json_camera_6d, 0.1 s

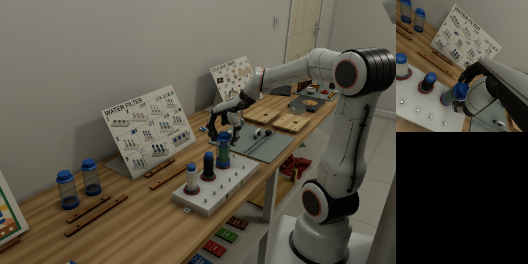R 103 27 1252, 0 89 45, -80 -27 54, 61, tips 20 25 176, 34 108 178, 8 107 178, -14 60 81, -31 59 74. Base. Camera 1517, 0 -90 -44
{"arm": {"position": [0.103, 0.027, 1.252], "rotation": [-0.606, 0.357, -0.711, -0.795, -0.268, 0.543], "gripper": 0.061, "thumb": [0.020, 0.025, 0.176], "index": [0.034, 0.108, 0.178], "middle": [0.008, 0.107, 0.178], "ring": [-0.014, 0.060, 0.081], "little": [-0.031, 0.059, 0.074]}, "base": [0.000, 0.000, 0.000]}

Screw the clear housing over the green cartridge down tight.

{"arm": {"position": [0.103, 0.027, 1.251], "rotation": [-0.606, 0.357, -0.711, -0.796, -0.269, 0.543], "gripper": 0.067, "thumb": [0.021, 0.022, 0.176], "index": [0.034, 0.111, 0.178], "middle": [0.009, 0.110, 0.178], "ring": [-0.014, 0.056, 0.089], "little": [-0.031, 0.057, 0.081]}, "base": [0.000, 0.000, 0.000]}
